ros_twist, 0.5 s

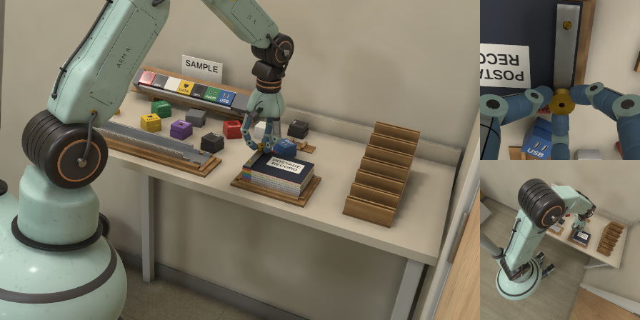R 466 -43 74, 0 0 -100, 12 99 0, 19, tips 0 -16 146, 16 10 146, -15 9 146. Base. Camera -449 -803 698, 64 59 -49, 70 -71 7

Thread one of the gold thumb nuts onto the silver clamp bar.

twist: {linear: {x: -0.005, y: 0.003, z: 0.000}, angular: {x: 0.01, y: -0.01, z: -2.25}}
gripper: {position: 0.004}
thumb: {thumb_x: 0.000, thumb_y: 0.000, thumb_z: 0.000}
index: {index_x: 0.000, index_y: 0.000, index_z: 0.000}
middle: {middle_x: 0.000, middle_y: 0.000, middle_z: 0.000}
cmd_vel: {linear: {x: 0.000, y: 0.000}, angular: {z: 0.000}}
